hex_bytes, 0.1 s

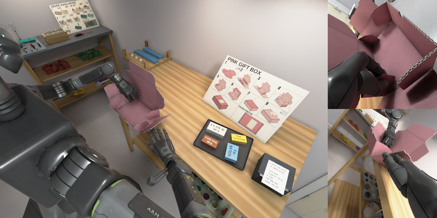R -21 694 397, -6 88 48, -44 -45 78, 29, tips 55 104 74, 27 143 97, 4 152 104, -17 142 101, -40 123 85. L -210 670 730, 16 97 17, -74 1 67, 0, tips 15 -38 123, 20 -52 126, 5 -49 124, -12 -44 120, -28 -88 110. Base. Camera 1530, 0 72 70, 100 0 0

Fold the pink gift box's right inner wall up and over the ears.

80B8777BC7FD86D806B0B800800800800800800800800800800800800800800800800800800800800800FF2800800800800800800800800800800800800800800800800800800
